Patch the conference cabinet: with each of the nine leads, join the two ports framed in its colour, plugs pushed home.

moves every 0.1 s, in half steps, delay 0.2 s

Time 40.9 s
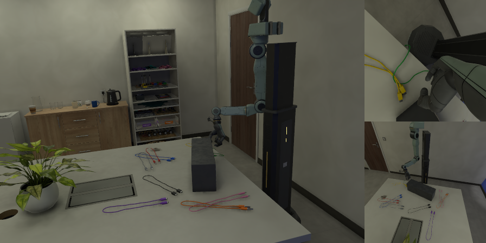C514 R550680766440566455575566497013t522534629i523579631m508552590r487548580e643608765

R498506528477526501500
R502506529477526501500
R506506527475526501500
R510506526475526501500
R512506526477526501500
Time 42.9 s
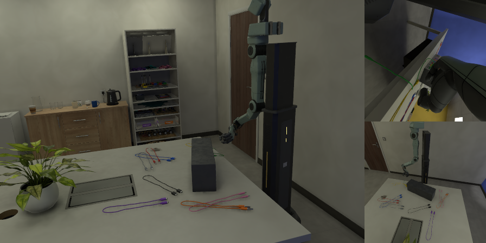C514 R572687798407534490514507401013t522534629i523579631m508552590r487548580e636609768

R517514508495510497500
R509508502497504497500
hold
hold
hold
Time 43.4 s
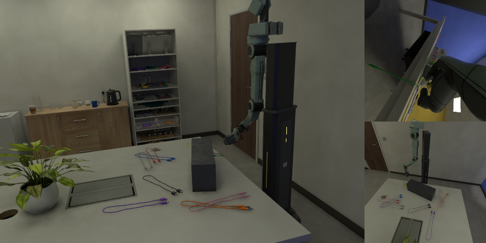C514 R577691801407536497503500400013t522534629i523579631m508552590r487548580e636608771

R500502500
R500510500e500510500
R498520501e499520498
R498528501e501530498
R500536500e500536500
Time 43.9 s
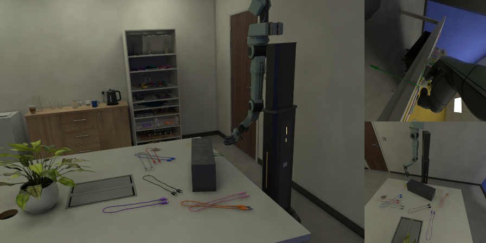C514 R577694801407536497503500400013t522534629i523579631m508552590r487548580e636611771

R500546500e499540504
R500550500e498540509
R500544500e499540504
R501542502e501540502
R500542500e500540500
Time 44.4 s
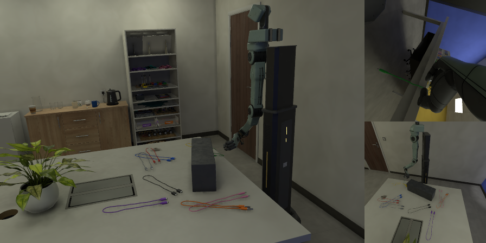C514 R577706801407536497503500400013t522534629i523579631m508552590r487548580e636621772

R500538500e501540496
R500538500e501540496
R500540500e500540500
R500540500e500540500
R500540500e500540500
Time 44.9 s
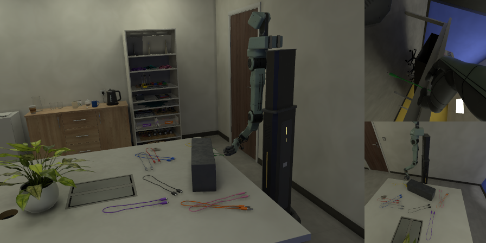C514 R577718801407536497503500400013t522534629i523579631m508552590r487548580e636633772

R500538500e501540498
R500538500e499540498
R500540500e500540500
R500542500e500540500
R500540500e499540498
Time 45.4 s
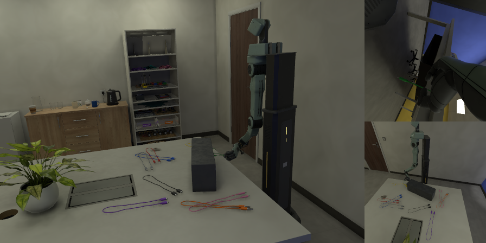C514 R577730801407536497503500400013t522534629i523579631m508552590r487548580e636644772

R500540500e499540498
R500540500e499540498
R500540500e499540498
R500540500e499540498
R500538500e501540496
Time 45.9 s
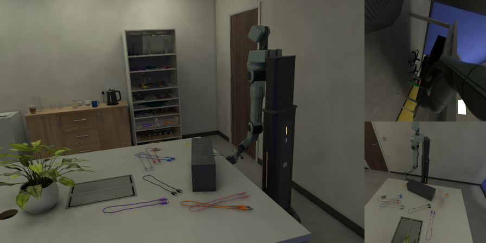C514 R577741801407536497503500400013t522534629i523579631m508552590r487548580e636655772

R500532500e502540491
R500522500e502534487
R500512500e502520491
hold
hold
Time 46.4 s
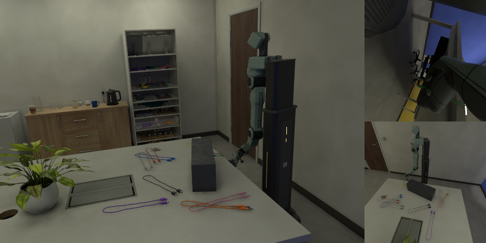C514 R577747801407536497503500400013t522534629i523579631m508552590r487548580e636665770

R491502492
R479502485
R463502480
R451502477
R453502483
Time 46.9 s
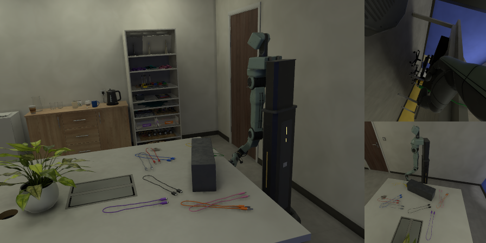C514 R572748798407536497503500400013t522534629i523579631m508552590r487548580e636665768

R465502494
R479500500
R490500501
R496500499
hold
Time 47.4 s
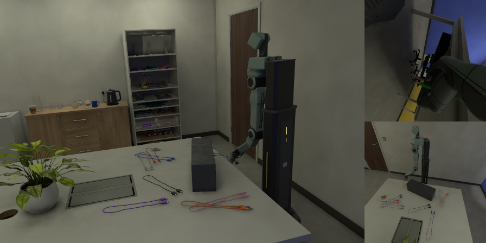C514 R564748796407536497503500400013t522534629i523579631m508552590r487548580e636665769

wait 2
Rt500502500i500498500
Rt500505500i501494500
hold
Ri501494500
Ri500494500
Rt500501500i500495500
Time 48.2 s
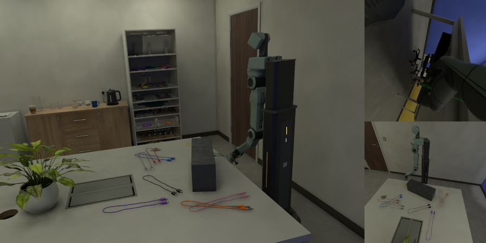C514 R563748796407536497503500400005t522539629i524573631m508552590r487548580e636665769

Rt500502500i501494500
Rt500503500i501494500
Rt500504500i501494500
Rt500505500
Rt500501499i500498498
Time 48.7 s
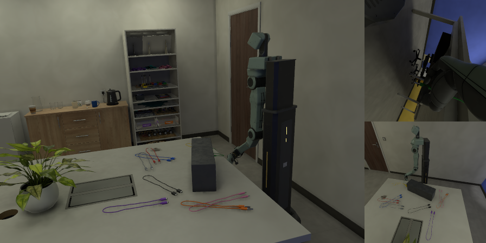C514 R563748796407536497503500400000t522541629i525565631m508552590r487548580e636665769

Rt501504497i501495496m500500498r500500498
Rt501506496i501493495m500499496r500500496
Rt501508496i501492496
Rt501509496i502492496m500500496r500500496
R500498500t501510495i502490495m500500496r500500497
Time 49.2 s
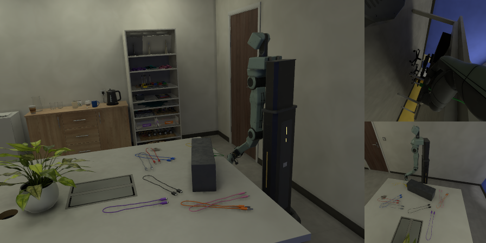C514 R563748796407536497503500400000t522541629i525564631m508552587r487548577e636665769

R500488500t502514493i503487492m500500496r500500497
R501476502502500501500m500500496r500501497
R498460509507496502500t502515493i503486491m500500496r500501497
R494450516513492502500m500500496r500501497
R493454527520488504500
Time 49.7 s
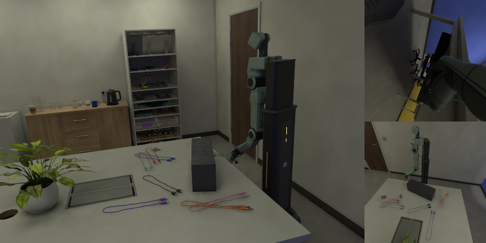C514 R563742797407536497504502400000t522542629i525564632m508552580r487549571e637665765

R495462533527484507500m500501498r500501497
R494466537529484506500
R496468535529484506500
R500468534531484505500m500501499r500502499
R501468531531482505500
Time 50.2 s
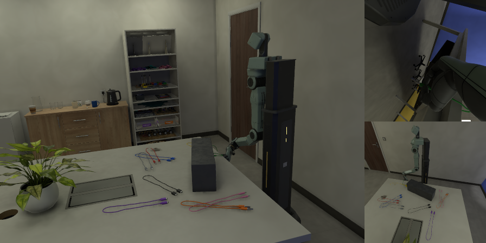C514 R562732804406533493516524404000t522542629i525564632m508553577r487550568e638665765

R499468532531482505500
R500468534531484505500
R500466534531484505500
R499466532531484505500
R497466532533484505500
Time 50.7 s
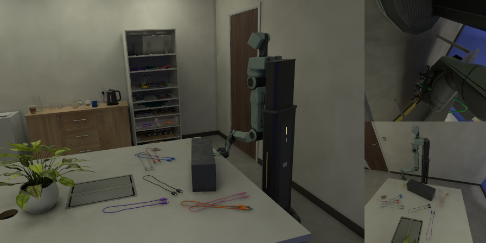C514 R562723813406531487529552420000t522542629i525564632m508554576r487552567e637665766

R497464532532484503500
R497462532530484504500
R497462532530484504500
R495462531532484503500
R492460529532484503500
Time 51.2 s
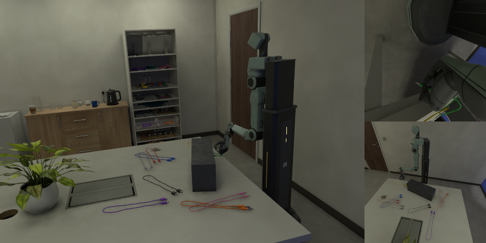C514 R562713822407533481537575445000t522542629i525564632m508554576r487552567e637665767

R490458528530484502500
R490460528530482502500
R485460527532482501500
R480458523531482499500
R475458520529482498500
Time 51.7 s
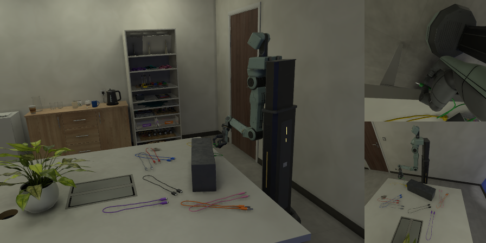C514 R559701831411538476543588480000t522542629i525564632m508554576r487552567e635665770

R470462517529482498500
R465464515530482497500
R464464511530480497500
R462466505529480498500
R459470502528480496500
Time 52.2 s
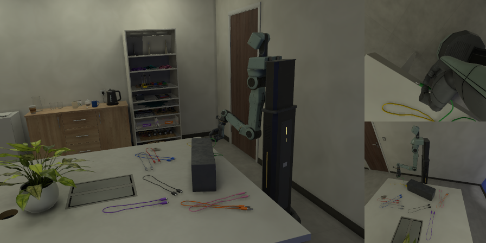C514 R550691835417548473546588515000t522542629i525564632m508554576r487552567e631664775

R457472496527480494500
R456472492527478494500
R455472488525478493500
R452468487525478493500
R449466484525476493500
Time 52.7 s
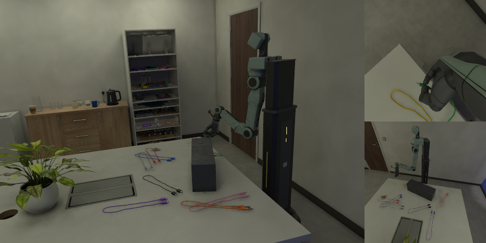C514 R540684834425559470545578543000t522542629i525564632m508554576r487552567e625664779

R447466482525476493500
R444472481524476491500
R442478480524476491500
R442488480522476491500
R442500482522474491500
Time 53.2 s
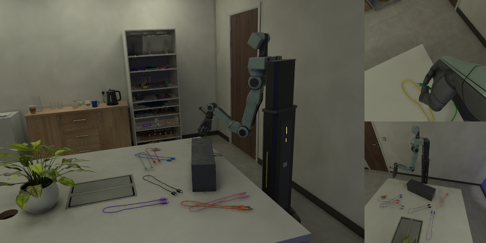C514 R524675829439574471537559572000t522542629i525564632m508554576r487552567e614661782

R443512484523474493500
R443520484523476493500
R445528485525476493500
R444534485525476495500
R444538487524476497500
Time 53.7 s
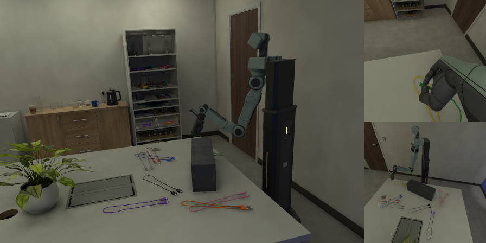C514 R510679825451584475522540589000t522542629i525564632m508554576r487552567e605659780

R444538487526476496500
R446536487526476496500
R450532486524478497500
R471520492516488499500
R491506498
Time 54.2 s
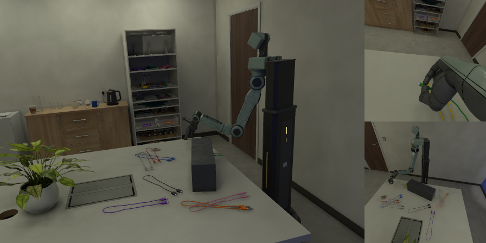C514 R494690821462591487499514599000t522542629i525564632m508554576r487552567e600658777

hold
R502500501
hold
hold
R479512492510492497500
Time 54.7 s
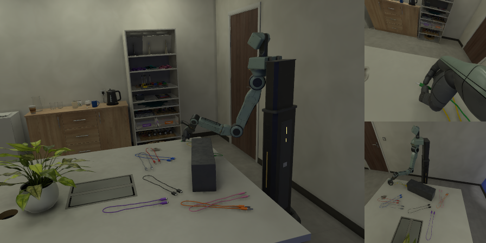C514 R493691821462592489498511599000t522542629i525564632m508554576r487552567e600658777

R458524483520484496500
R442532482516486497500
R435534486510492499500
R445528491
R463518494
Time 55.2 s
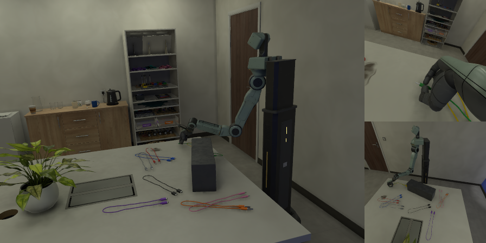C514 R481697818465593496489501599000t522542629i525564632m508554576r487552567e593655775

R478508496
R489504497
hold
hold
hold
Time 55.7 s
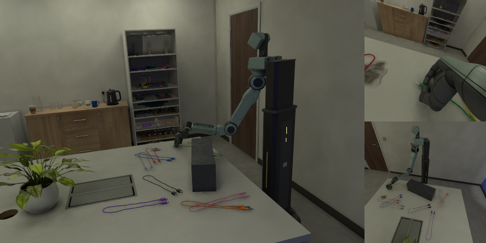C514 R475700817464593496489500599000t522542629i525564632m508554576r487552567e588652775

R492496500
R479494498
R466494498
R458498498
R462502497
R472504498
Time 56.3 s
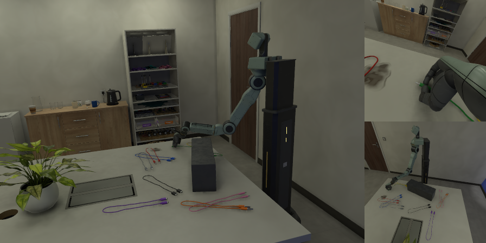C514 R470700816464593496489500599000t522542629i525564632m508554576r487552567e581648776

R484504501
R490502501
hold
hold
hold
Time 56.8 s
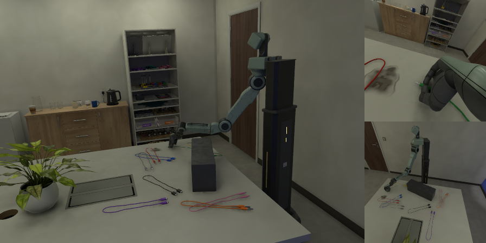C514 R464701816464593496489500599000t522542629i525564632m508554576r487552567e577645776

Rt501507497i501492496
Rt500499500i500499500
Ri500501500
Rt500499500
Rt500499500i500502500
Rt500498500i500502500
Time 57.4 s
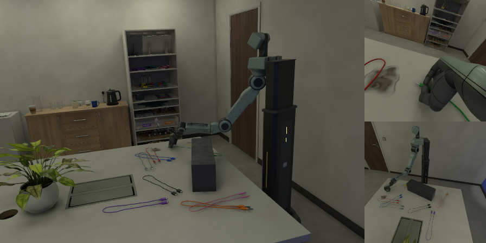C514 R464700816464593496489500599000t522541629i525564632m508554576r487552567e577645776

Rt500495500i500505500m500500501r500500501
Rt500493500i499510499m500499506r500498505
Rt500491500i498512499m500500507r500498506
Rt500491500i498512499m500500507r500499506
Rt500494500m500500507r500499506
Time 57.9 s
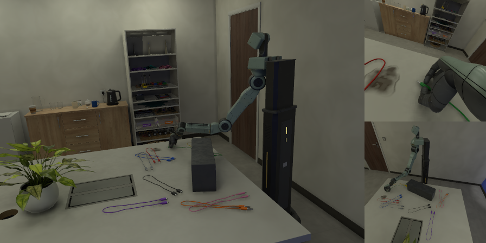C514 R464701816464593496489500599011t522534629i524575631m508553581r487550571e577645776

Rt500498500m500499506r500499506
R500492500t500501500r500498505
R500482500t500502500
R502466499
R503446497500498500500m500500501
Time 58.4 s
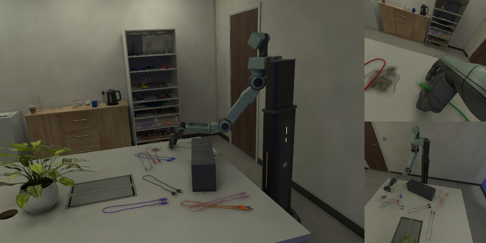C514 R464699816464593496489500599019t522529629i523582631m508552589r487549579e577645776

R512438492500496500500
R526444482500492500500
R541458471499486498500
R559472460499478498500
R569480452500472500500t500503500i500497500
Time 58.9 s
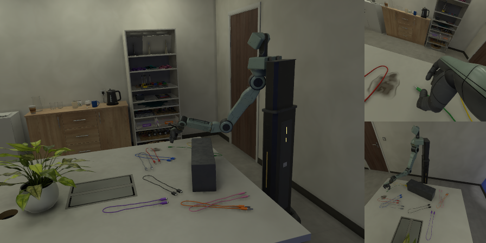C514 R469684812465593494483500598018t522530629i523582631m508552590r487548580e583649775

R573486449500468500500t500503499i500497499m500500499
R571490450500466500500t500500499i500499500m499500500
R567494453499466498500t500499500i500499500
R564498456498464499500t501504498i501495498m500500498r500500498
R562500457498464499500t501500500i500499500m500500501r500501500
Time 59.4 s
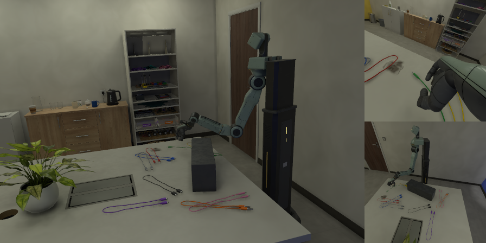C514 R489680799468593485455499589016t522532629i523580630m508552589r487548580e604660772

R560500457500464500500t500501500i500499500m500500501
R561502459500464500500i500502501r500500501
R562506457498466499500
R565508453498466499500
R567510453498464501500
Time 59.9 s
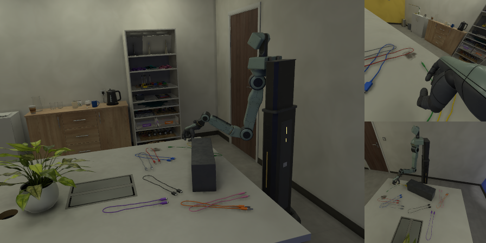C514 R504680788474594476430499571013t522533628i523579630m508552590r487549580e623664770

R573514451498466501500
R573518449499470498500
R565522453499474498500
R550524464498480499500
R531526476498488499500
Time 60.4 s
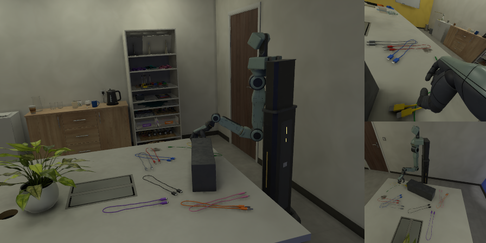C514 R524684774483594469412500547013t522533628i524579630m508552590r487548580e643665766

R517522487
R509514495500498500500
R504508499
hold
hold
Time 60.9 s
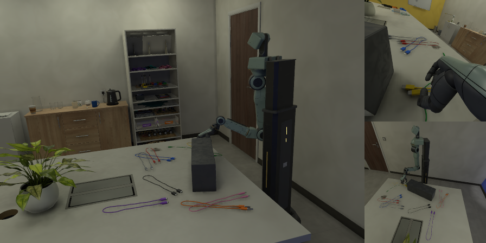C514 R531689769486593467408500540013t522533628i524579630m508552590r487548580e649664765

hold
R497504490t500501500
R493508477
R486516460
R483524449
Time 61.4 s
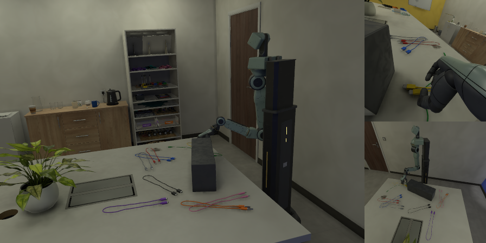C514 R530690767486593467408500540013t522534628i524579630m508552590r487548580e649664766

R486532452
R489536464
R494534481
R498526494
R500514500
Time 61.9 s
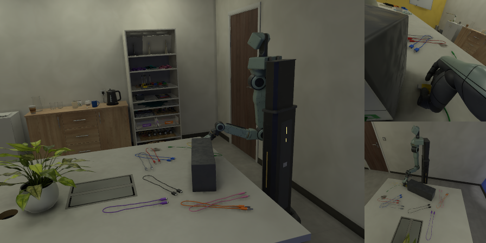C514 R527699756486594467408500540012t522534628i524579630m508552590r487548580e648664768

hold
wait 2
R500500500
R500502500
R500504500
Rt500501500i500499500
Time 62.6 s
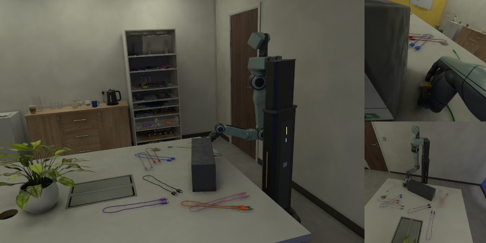C514 R527701756486593467408500540012t522534628i524579630m508552590r487548580e649664768

Rt500504500i500495500
hold
Ri500495500
Rt500502500i501495500
Ri501495500
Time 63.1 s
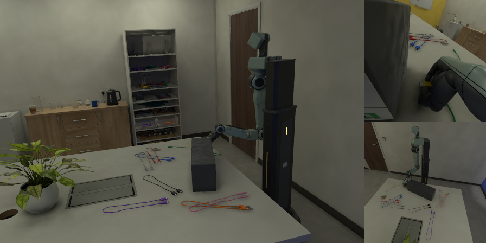C514 R527701756486593467408500540007t522538629i524574630m508552590r487548580e649664768

Rt500502500i501495500
R500502500t500500499i500499499
R500504500t500504497i500496497m500500497r500500497
Rt501508496i501493495m500499496r500500496
Ri501492496
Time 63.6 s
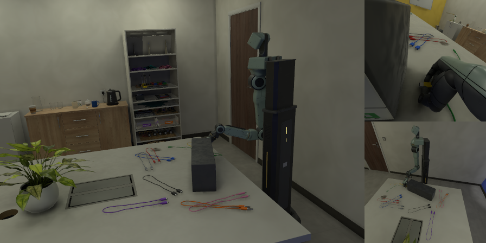C514 R527702756486593467408500540003t522539628i524570630m508552588r487548578e649664768

Rt501509497i502491496m500500496r500500497
R500504500m500500496r500500497
Ri502490496m500500496r500500497
Rt500509496m500500496r500501497
Rm500500496r500501497
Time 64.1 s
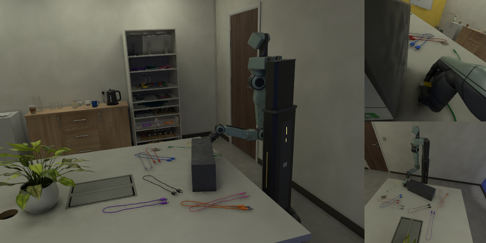C514 R527702756486593467408500540002t523540628i525570630m508552582r487549573e649664768

hold
Rm500501497r500501497
hold
hold
R502496499t501511495i502489494m500501498r500502498
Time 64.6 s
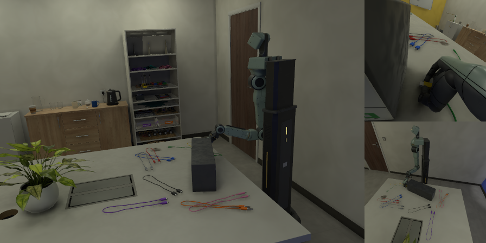C514 R526702756486593467408500540002t523540628i525569630m508553577r487550569e649664768

R502488499t501512495
R500476500t501513495i502488494
R499464502
R497446509500502500500
R492430521500504500500
